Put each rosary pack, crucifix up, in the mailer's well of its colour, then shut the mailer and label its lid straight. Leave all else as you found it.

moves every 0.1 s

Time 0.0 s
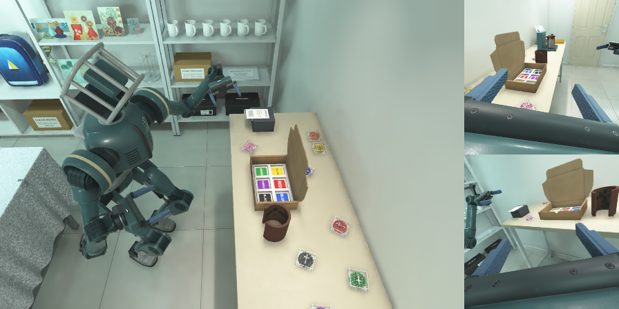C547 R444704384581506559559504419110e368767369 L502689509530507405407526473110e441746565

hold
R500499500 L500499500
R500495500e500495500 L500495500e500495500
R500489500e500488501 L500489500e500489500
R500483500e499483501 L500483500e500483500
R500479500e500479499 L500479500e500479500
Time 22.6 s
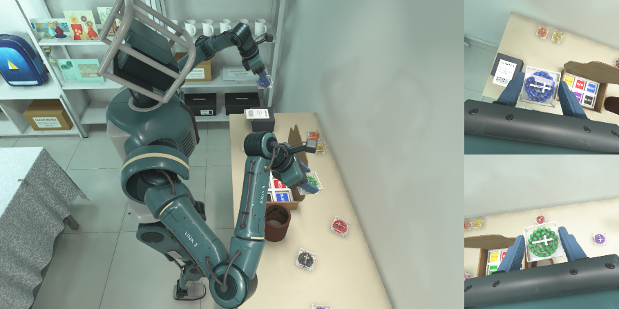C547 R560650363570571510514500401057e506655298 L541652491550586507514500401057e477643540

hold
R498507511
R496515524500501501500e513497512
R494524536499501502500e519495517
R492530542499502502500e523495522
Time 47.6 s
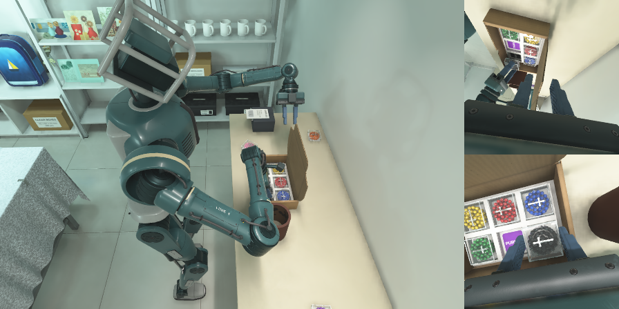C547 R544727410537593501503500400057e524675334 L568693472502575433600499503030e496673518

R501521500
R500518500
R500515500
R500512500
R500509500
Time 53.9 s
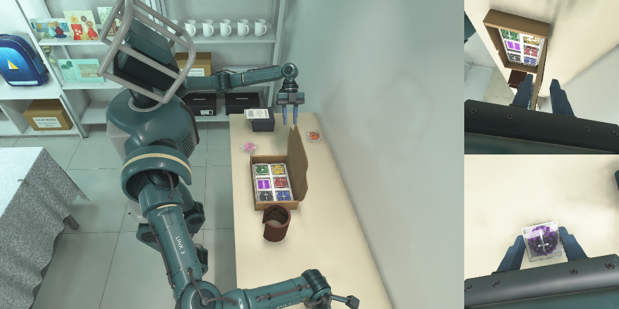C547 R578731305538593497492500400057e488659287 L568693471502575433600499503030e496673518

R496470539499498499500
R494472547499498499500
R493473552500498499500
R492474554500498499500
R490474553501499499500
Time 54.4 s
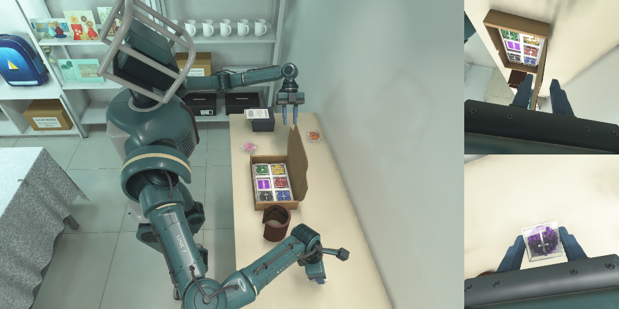C547 R574717330539592497495499400057e491658288 L568693472502575433600499503030e496673518

R489473552
R488472551501500499500e519499511
R487472550501500499500
R486472550502500499500
R485474550
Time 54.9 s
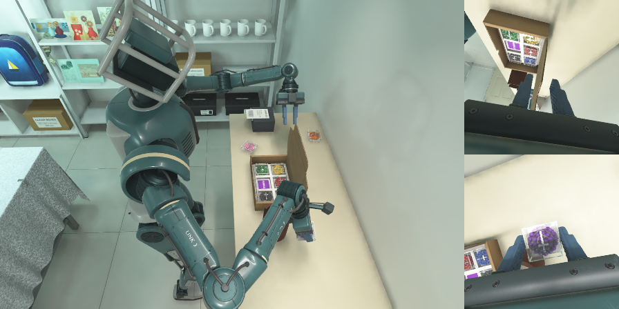C547 R567702357541591499495502400057e501658294 L568693472502575433600499503030e496673518

R482477552
R479482553501499500500
R475489553502498501500
R472499552502497502500
R470509550501497502500
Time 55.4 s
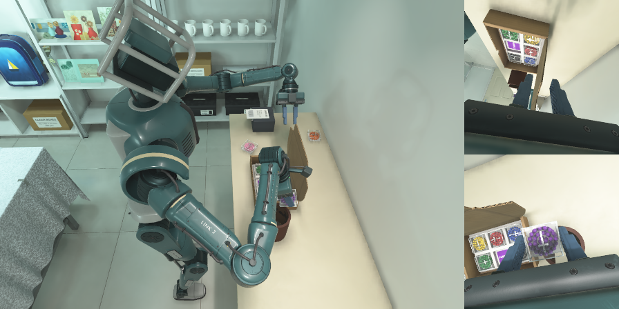C547 R555696384539592503498504400057e516661309 L568693471502575433600499503030e496673518

R469517548500497501500
R469522546499497501500e520514539
R470525546499497501500
R472526546
R472527544499499501500
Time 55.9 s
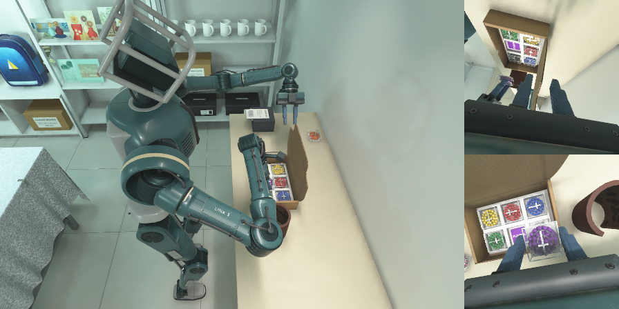C547 R539709408538593503502502400057e526669330 L568693472502575433600499503030e496673518

R473527543
R476525540
R479522535500500500500
R482517528499499500500
R489511517
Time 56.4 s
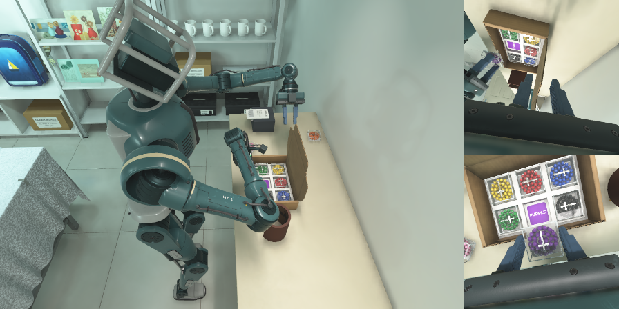C547 R528720427537593501503500400057e527678353 L568693472502575433600499503030e496673518

R495505508500500500500
R499501502
hold
hold
R514500499
R527500499500499501500
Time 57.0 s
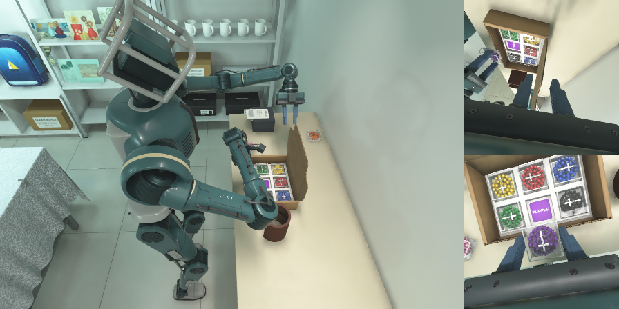C547 R529721428537593501502500400057e527678354 L568693472502575433600499503030e496673518

R533501499
R530504499500500501500
R523510500
R514516500
R506521500
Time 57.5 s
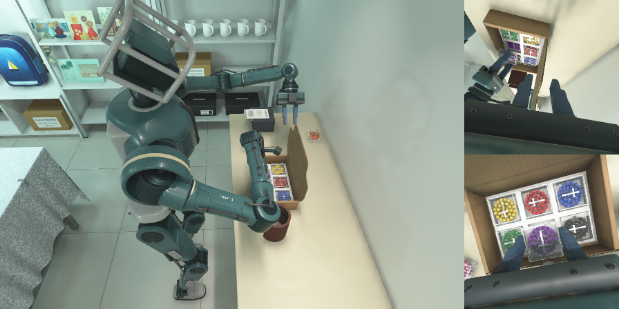C547 R543725427536593501503500400057e527677352 L568693472502575433600499503030e496673518

R502522500
R500520500
R500516500
R500514500
R500511500
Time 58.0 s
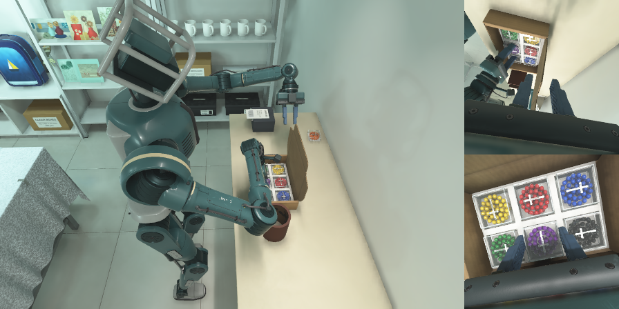C547 R544735427536593501503500400057e525681352 L568693472502575433600499503030e496673518

R500506500
hold
hold
R500502500500500500510
R500502500500500500504
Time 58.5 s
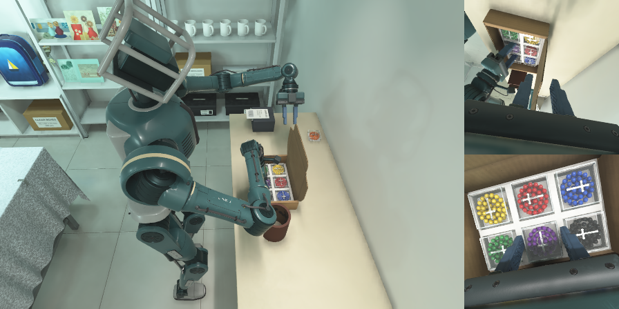C547 R544736427536593501503500400066e525681352 L568693471502575433600499503030e496673518

R499497500
R498489500
R497478499
R494471498501501501500
R494466492506507504500
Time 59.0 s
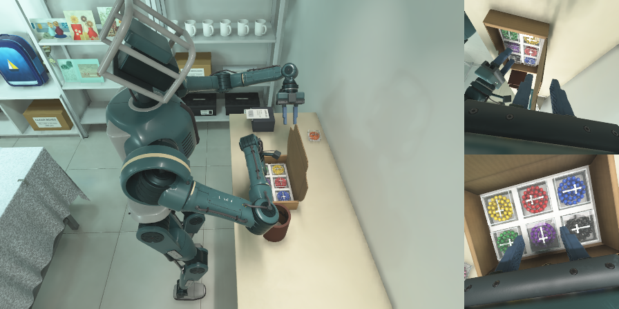C547 R542727427535594502502501400061e527679351 L568693472502574433600499503030e496673518

R498463481513515510500
R504461472518521514496
R507463470520524515500
R509465471520524515491
R511464471519524516500
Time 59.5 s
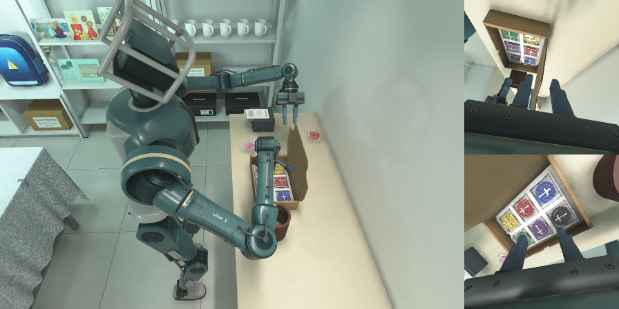C547 R544707412517596524461529413050e523676330 L568693472502574433600499503030e496673518

R514462471519524516491
R516461472519524516500
R520463470518525517491
R522469467516525518500
R524478464513525519497
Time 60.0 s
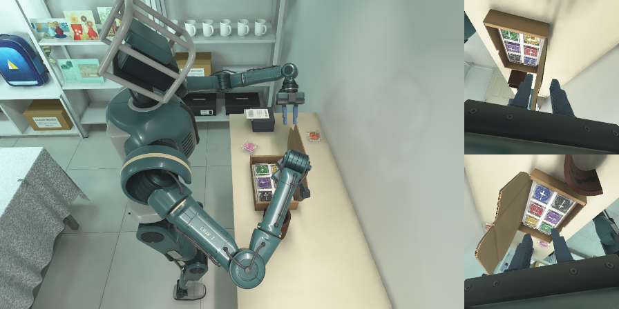C547 R554688396505586550419533451030e514673313 L568693472502574433600499503030e496673518

R527487463512525520500
R528498470510524521500
R529509481509522520500
R527516492508518517500
R523518500507515514500
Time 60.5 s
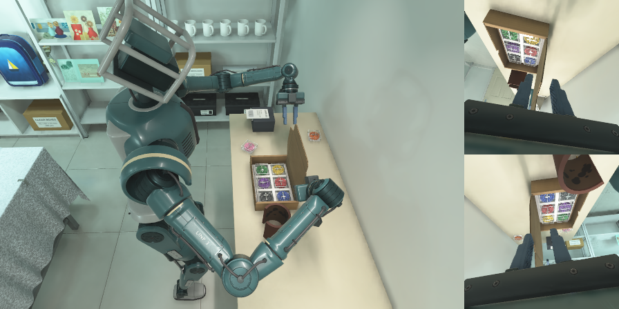C547 R568690385499576565401506491030e510674309 L568693472502575433600499503030e496673518

R516514502504510509500
hold
R502502500500501500500
hold
hold
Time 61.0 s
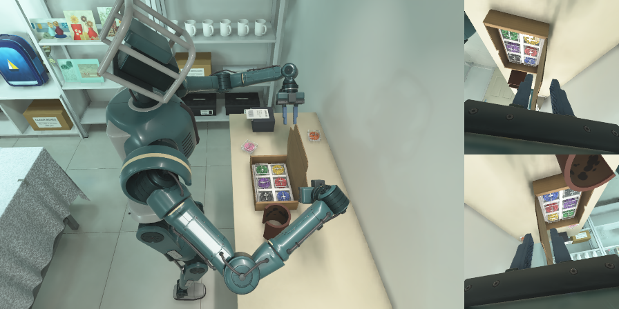C547 R571693385498574567400500497030e511676311 L568693472502575433600499503030e496673518

R501502507500500500500 L501505498500499500500
R503505513 L502510495499499500500
R503510518 L502515490499499500500
R501514518 L502517487
R499516516 L501516486
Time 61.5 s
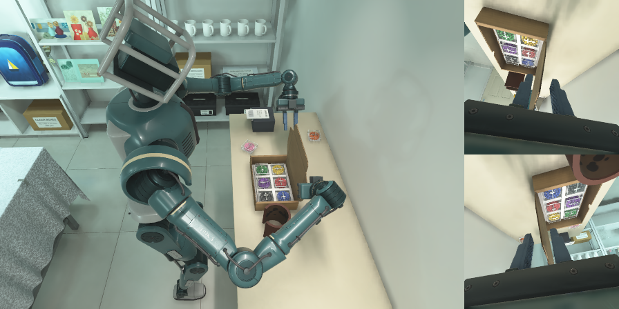C547 R572697392498574567400500497030e513678315 L569699467503574433600499504030e496676517

R500514513 L500514487
R500510509 L500511490
R500507506500500500470 L500507493500500500470
R500504503 L500503497
hold
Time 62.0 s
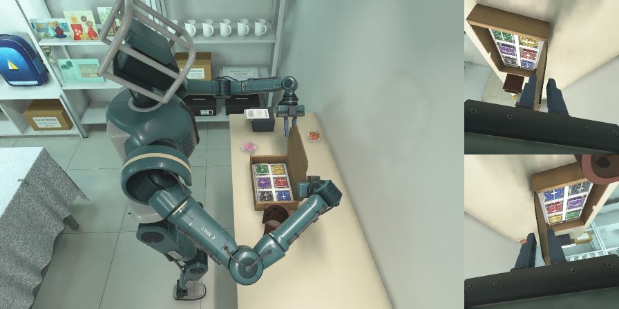C547 R572701396498574567400500497016e514680317 L569703464503574433600500504014e496678515

hold
hold
hold
R499500500500501500500 L500500500500499500500
R498500500500506500500 L499500500500494500500
